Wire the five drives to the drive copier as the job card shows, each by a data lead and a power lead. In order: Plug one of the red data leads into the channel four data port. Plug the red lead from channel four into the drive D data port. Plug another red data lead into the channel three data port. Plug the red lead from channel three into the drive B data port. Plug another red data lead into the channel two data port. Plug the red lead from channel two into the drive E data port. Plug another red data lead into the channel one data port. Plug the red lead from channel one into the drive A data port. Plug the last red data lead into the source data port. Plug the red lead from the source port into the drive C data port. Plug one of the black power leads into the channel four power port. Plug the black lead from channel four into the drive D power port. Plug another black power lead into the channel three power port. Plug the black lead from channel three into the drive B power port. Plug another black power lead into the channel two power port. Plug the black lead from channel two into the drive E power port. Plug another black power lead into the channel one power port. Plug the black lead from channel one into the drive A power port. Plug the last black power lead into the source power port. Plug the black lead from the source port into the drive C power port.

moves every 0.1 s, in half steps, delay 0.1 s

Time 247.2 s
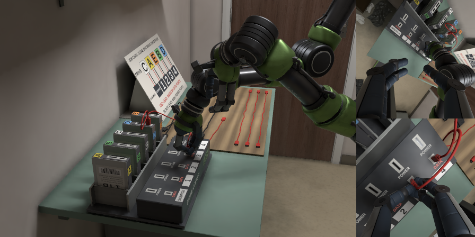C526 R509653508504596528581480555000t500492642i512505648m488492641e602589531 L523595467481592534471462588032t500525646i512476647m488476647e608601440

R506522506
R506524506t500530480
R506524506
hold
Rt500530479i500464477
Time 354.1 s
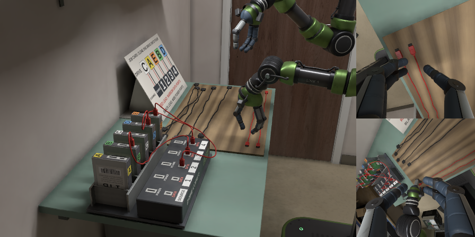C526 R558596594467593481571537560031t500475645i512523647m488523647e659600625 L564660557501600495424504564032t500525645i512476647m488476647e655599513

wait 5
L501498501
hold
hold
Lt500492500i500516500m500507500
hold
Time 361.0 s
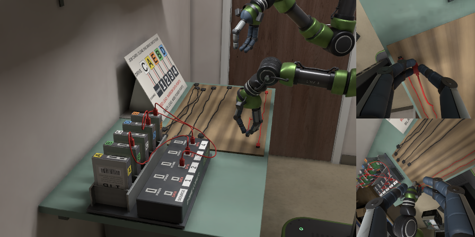C526 R558596594467593481571537560031t500475645i512523647m488523647e659600625 L562660552501600494423505563006t500513646i512492647m488489647e655599514

L501492501
L501462501
L500428506504500501500
L496402518514502500500
R504498499 L489392537524506498500
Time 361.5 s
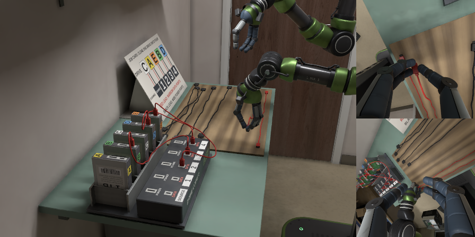C526 R558596594467593481571537560031t500475645i512523647m488523647e659600625 L561653553501600495423504564006t500513646i512492647m488489647e655599514

L481396557537510497500
L476404574548514497500
L471412584557516496500
R501498499 L471414587561518498500
L471416587562518499500
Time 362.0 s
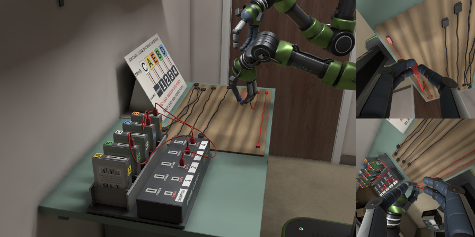C526 R558596594467593481571537560031t500475645i512523647m488523647e659600625 L557634567504597524428486568006t500513646i512492647m488489647e650600517

R504498499 L474418584565518499500
R504498499 L476422580564516498500
R504498499 L477424572562514496500
L480430564557510496500
L484440551548508497500
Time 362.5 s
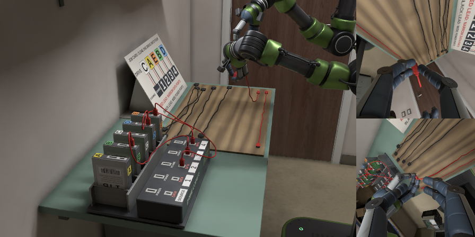C526 R559595593467593481571537560031t500475645i512523647m488523647e659600625 L552617584510578562435458564006t500513646i512492647m488489647e640601520

L491460533534506497500
hold
hold
hold
hold
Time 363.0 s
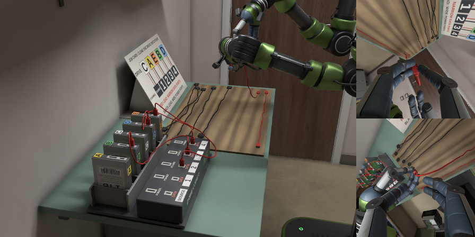C526 R559595593467593481571537560031t500475645i512523647m488523647e659600625 L550611590514565575436448557006t500513646i512492647m488489647e636601521

hold
R497514497
R493528496
R489540494
R487544496
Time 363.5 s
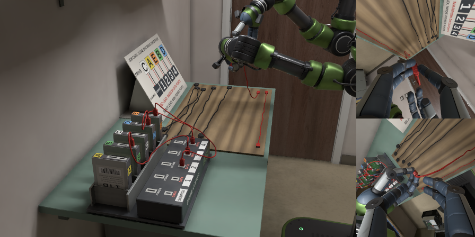C526 R557599593467593481571537560031t500475645i512523647m488523647e660601625 L550611590514565575436448557006t500513646i512492647m488489647e636601521

R487546496
R487544496
R489540494
R490534496
R494526497
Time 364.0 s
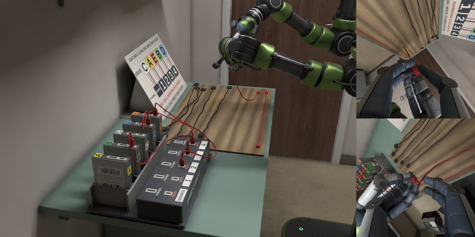C526 R554608592467593481571537560032t500475645i512524647m488523647e662601625 L550611590514565575436448557006t500513646i512492647m488489647e636601521

R497518497
hold
hold
hold
hold
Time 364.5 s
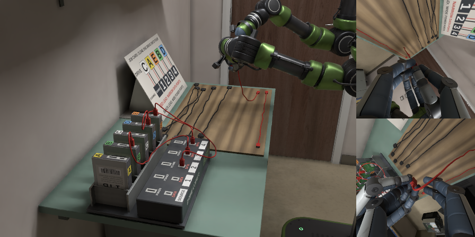C526 R554610591467593481571537560032t500475645i512524647m488523647e662601625 L550611590514565575436448557006t500513646i512492647m488489647e636601521

hold
Rt500505500i500495500m500495500 Lt500496500m500500499
Lt500495500
Rt500505500i500495500m500495500
Rt500505500i500495500m500495500 Lt500495499m500504498
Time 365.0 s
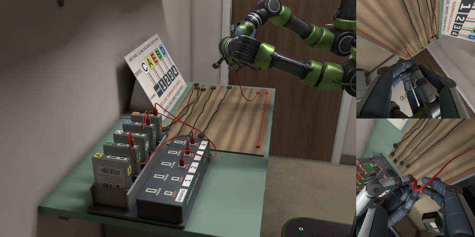C526 R554610591467593481571537560024t500479645i512520647m488520647e662601625 L550611590514565575436448557005t500511646i512492647m488486647e636601521

Rt500505500i500495500m500495500 Lm500507498
Rt500505500i500495500m500494500 Lt500496498
R501498501t500505500i500495500m500494500
Rt500505500i500495500m500493499
Rt500506500i500494500m500492499 Lt500501499m500505499
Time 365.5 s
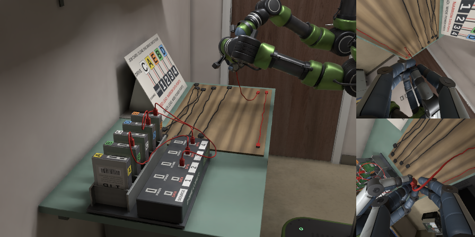C526 R554610592467593481571537560011t500486646i512513647m488515648e662601625 L550611590514565575436448557005t500511646i512492647m488486647e636601521

Rt500503500i500494500m500492499 Lm500506499
Rt500500499i500494499m500491498 Lt500501498
Ri500494500m500490498 Lt500498498m500506498
Ri500494500m500490498 Lt500496498m500506498
Ri500495500m500490498 Lt500493499
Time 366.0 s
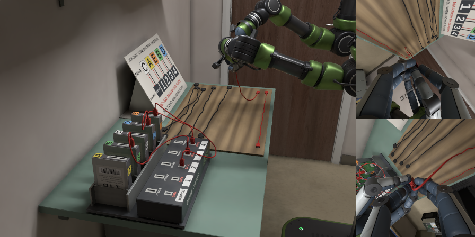C526 R554610592467593481571537560007t500485646i512506647m488513649e662601625 L550611589514565575437448557007t500514645i512492647m488489647e636601521

Rt500501500i500500499m500489498
Rm500489498
Rm500488497 Lt500496500m500500499
Rt500504499i500495499m500491496 Lt500495499
Rt500508497i500492498m500488494 Lt500493498
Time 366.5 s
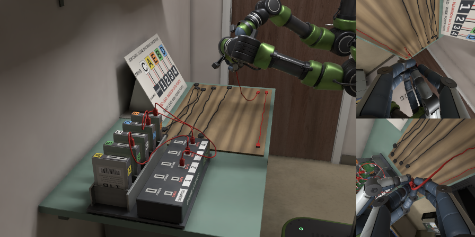C526 R554610592467593481571537560006t500485646i512505647m488511650e662601625 L550611589514565575437448557006t500513647i512492647m488488647e636601521

Rt500511495i500490496m500486493 Lt500494498m500501500
L504498499t500499499m500501500
Rm500486494 L503500497t500502500i500499500m500499500
L498500487t500503500i500497500m500498500
L494502480t500504500i500496500m500496500
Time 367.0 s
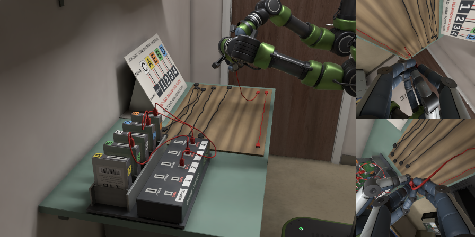C526 R554610592467593481571537560003t500487645i512503647m488510648e662601625 L549610589514565575437448557008t500514647i512491647m488488646e636601521

Rt500508497i500492497m500488495 L491504472t500504500i500495500m500494501
Rt500508497i500493497m500490496 L488504469t500511499i500488500m500484501
Rt500506498i500494498m500494498 L487502468t500517499i500480500m500474500
Rt500503500i500495498m500500501 L488502469t500522499i500475500m500472499
L488502469t500519500i500479500m500481500
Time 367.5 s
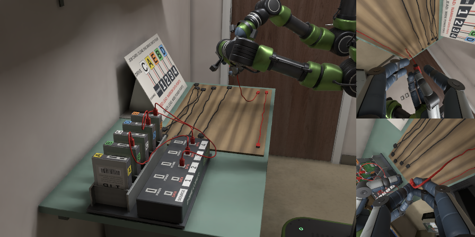C526 R554610592467593481571537560000t500488645i512505648m488500645e662601625 L547611584514565575436448557040t500529646i512475647m488469647e635601521

Rt500503499 L490504470m500493500
Rt500504498i500493497 L493502479t500505500
Li500497500
hold
hold
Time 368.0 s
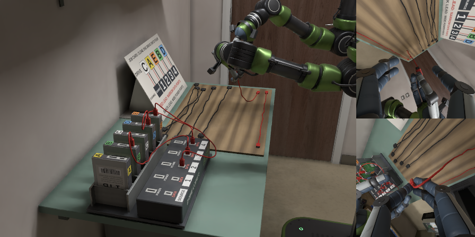C526 R554610592467593481571537560000t500487645i512505648m488501646e662601625 L545612579514565575436448557069t500544646i512458647m488457647e633601521

hold
R485502513513504493500t500509497i500490496m500496498 L502482472487504516500t500492500i500508500m500508500
R465504527527506484500t500515494i500485493m500491496 L502466441472510531500t500489500i500512500m500512500
R448504539538510475500t500518491i500482491m500489494 L503450414461514543500t500488500i500512500m500512500
R443502545543514470500i500481490 L503446400455516546500t500488500i500512500m500512500
R443500547543518467500 L506442394453516546500t500494498i500504499m500504499
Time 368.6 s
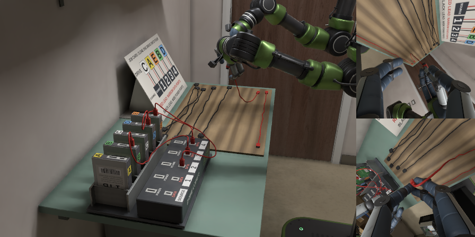C526 R549611595473596492575526561000t500490644i512505648m488497644e654600624 L545608572507574566446447565050t500534646i512467647m488467647e633601520

R446496550545520465500t500516492 L507442392451514547500t500481494i500515497m500514497
R451494547542520468500 L509444399453512543500t500496499i500503500m500502500
R461492543538518473500 L510452412457508536500t500485495i500512497m500512497
R476492530525514483500 L508466440469504523500t500506502i500497501m500498501
R489494517514508491500 L505482469483502512500t500507502
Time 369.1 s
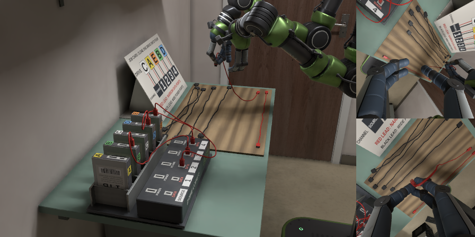C526 R539611605497597523584490553000t500491644i512505648m488497644e631593618 L545598550486591540468458585022t500518643i512480645m488479645e632601520

Lt500509504m500495502
R501498501 Lt500504502
hold
hold
hold
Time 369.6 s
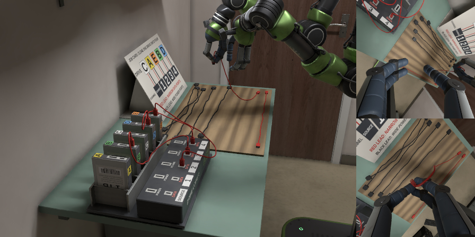C526 R537611607502596529585483550000t500491644i512505648m488497644e628591617 L545596546481592533471462588032t500525646i512476646m488476646e631601519

L503498500
R501498501
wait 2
B500502500
B500507500
B500514500
B500521500
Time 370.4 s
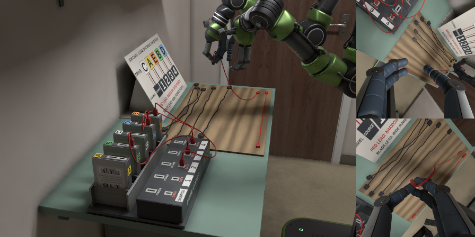C526 R536610606502596529585484550000t500491644i512505648m488497644e627591614 L545595544481593533471463588032t500525646i512476646m488476646e630601517

B500528500
B500535501
B500541501
B500546500
B500551500
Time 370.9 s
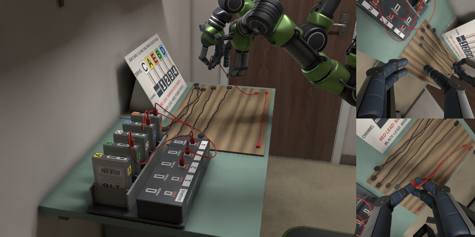C526 R532610589502596529585484550000t500491644i512505648m488497644e623591601 L540595527481592533470463588032t500525646i512476646m488476646e626601503

B500556500
B500559501
B500562501
B500564501
B500566500
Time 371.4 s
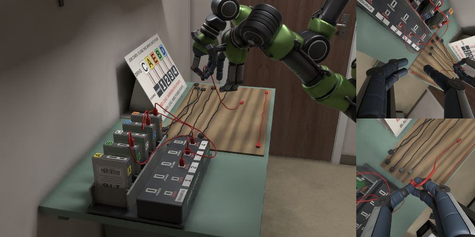C526 R522610555502596529585483550000t500491644i512505648m488497644e613591565 L531595493481592533470462588032t500525646i512476646m488476646e616601467

B499566500
B499565501
B500564501
B500562501
B500559500
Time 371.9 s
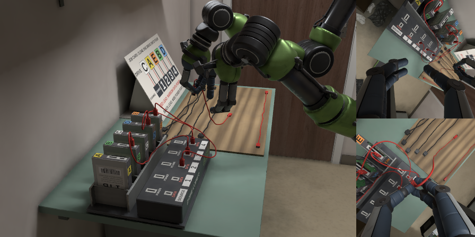C526 R514610524501596529585483550000t500491644i512505648m488497644e605591538 L522595463481592533470462588032t500525646i512476646m488476646e609601440

B500555500
B500551500
B500546501
B500540501
B500534500
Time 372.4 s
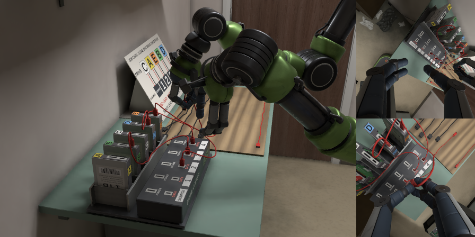C526 R506610497501596529585483550000t500491644i512505648m488497644e597591510 L515596436481592533470462588032t500525646i512476646m488476646e601601412

B500528500
B500521500
B500513500
B500506500
hold
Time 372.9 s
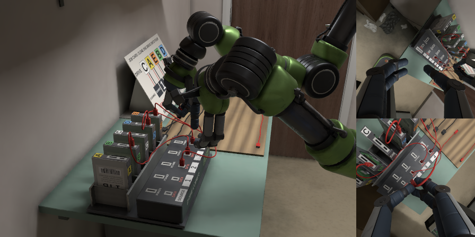C526 R503610486502596529585483550000t500491644i512505648m488497644e594591497 L512596424481592533470462588032t500525646i512476646m488476646e598601399

hold
hold
hold
hold
R495478470499500504500
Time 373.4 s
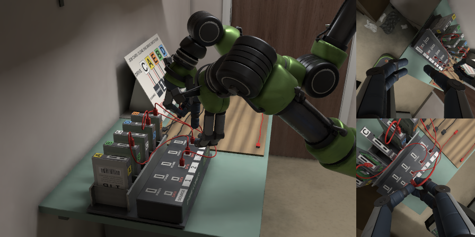C526 R503611486501596529585483550000t500491644i512505648m488497644e594591497 L512595425481592533470462588032t500525646i512476646m488476646e598601399

R489466445499498507500
R485494435499498504500
R485544441
R490590459500500497500
R494614475501500496500t500518491i500479489m500491495
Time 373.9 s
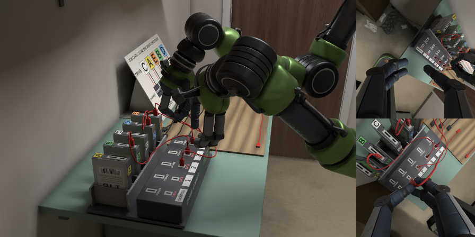C526 R500612476499596529585485551000t500491644i512505648m488497644e592590493 L512595425481592533470462588032t500525646i512476646m488476646e598601399

R498628490t500521488i500476487m500488493
R500630497t500525485i500473484m500485490
R504624501t500528482i500470482m500483488
R504612501t500531479i500467479m500481487
R504594501t500533476i500465477m500479485
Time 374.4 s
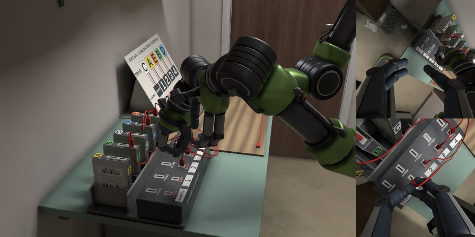C526 R500637474502596530585483551000t500491643i512505648m488495642e595591493 L512595425481592533470462588032t500525646i512476646m488476646e598601399

R504574501
R504548501
Rt500529481i500468480m500484489
Rt500524486i500472484m500489493
Rt500519490i500476488m500493496
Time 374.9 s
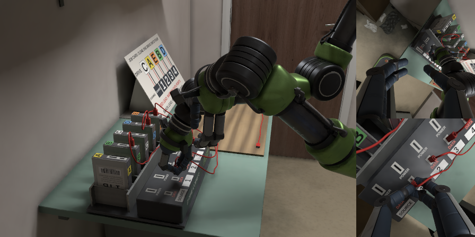C526 R500649474501596529585483551000t500492643i512505648m488493642e596592494 L512595425481592533470462588032t500525646i512476646m488476646e598601399

Rt500515493i500480490m500496497
R501498501m500495497
hold
hold
R500498503 L504498504
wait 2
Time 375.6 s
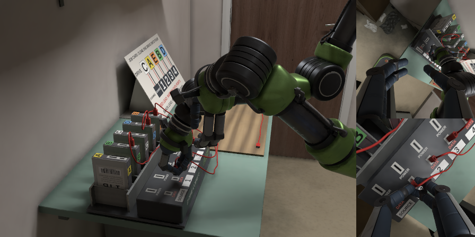C526 R500649474501596529585483551000t500491643i512506648m488495643e596592494 L512595425481592533470462588032t500525646i512476646m488476646e598601399

R503498503
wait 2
R503502500500500497500
R503506500
R503510500499498496500
R504510501499496496500
